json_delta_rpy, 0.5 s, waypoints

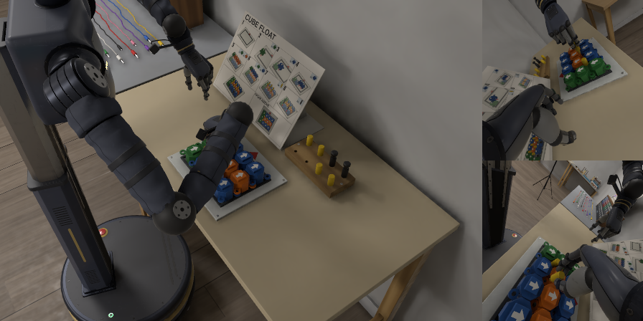R 379 -125 125, 1 0 -100, -30 95 0, 11, tips 15 34 124, 23 60 125, 6 60 125, -10 43 56, -22 42 51. L 385 139 128, 0 0 -100, -50 86 0, 41, tips 15 -8 125, 15 -85 125, 6 -43 74, -10 -40 66, -21 -39 60. Camera 187 -1048 1089, 19 65 -74, 96 -28 0

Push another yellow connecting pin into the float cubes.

{"right": {"position": {"x": -1.0, "y": -1.3, "z": -30.9}, "rotation": {"roll": 0.5, "pitch": -1.7, "yaw": 0.0}, "grip": 0.00, "thumb": {"thumb_x": -0.1, "thumb_y": 9.6, "thumb_z": -2.9}, "index": {"index_x": 0.0, "index_y": -3.0, "index_z": -1.1}, "middle": {"middle_x": 0.0, "middle_y": -4.9, "middle_z": -2.4}, "ring": {"ring_x": -0.1, "ring_y": 0.3, "ring_z": -0.1}, "little": {"little_x": 0.4, "little_y": 0.0, "little_z": -0.1}}, "left": {"position": {"x": -0.1, "y": -0.2, "z": 0.0}, "thumb": {"thumb_x": -0.1, "thumb_y": -0.5, "thumb_z": 0.0}, "index": {"index_x": 0.0, "index_y": 0.3, "index_z": 0.0}, "middle": {"middle_x": 0.0, "middle_y": 0.0, "middle_z": 0.1}, "ring": {"ring_x": 0.0, "ring_y": 0.0, "ring_z": -0.6}, "little": {"little_x": 0.2, "little_y": 0.0, "little_z": 0.0}}}
